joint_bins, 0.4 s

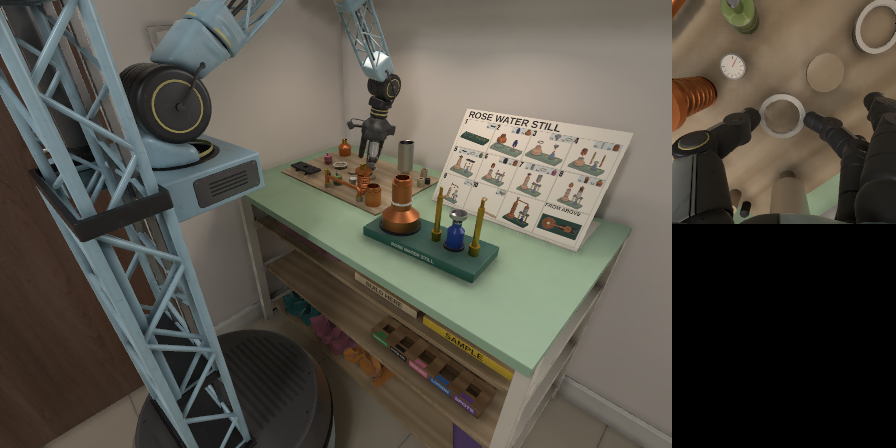R joints 1 50 1 97 11 39 -49, 733 40 810, -10 14 -99, 77 64 2, 51, tips 0 -41 176, 30 99 174, 0 34 178, -30 100 175. Torso joints 520. Base. Camera -205 -707 1285, 60 61 -52, 68 -73 -5

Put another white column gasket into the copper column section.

129 126 128 129 128 129 127 61 128 128 128 128 127 129 128 128 128 128 128 128 128 128 128 128
